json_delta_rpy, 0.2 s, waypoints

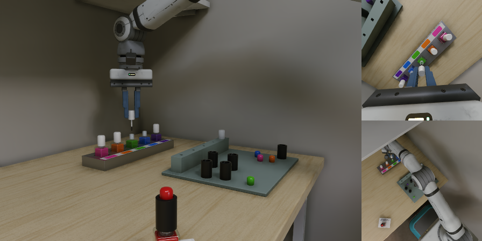R 786 -81 120, -1 1 -100, 71 71 0, 17. Camera 239 583 225, 50 -85 -14, -86 -51 1

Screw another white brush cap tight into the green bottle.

{"arm": {"position": {"x": 1.2, "y": -0.2, "z": -4.3}, "rotation": {"roll": -0.5, "pitch": 0.2, "yaw": 0.0}, "grip": 0.00}}
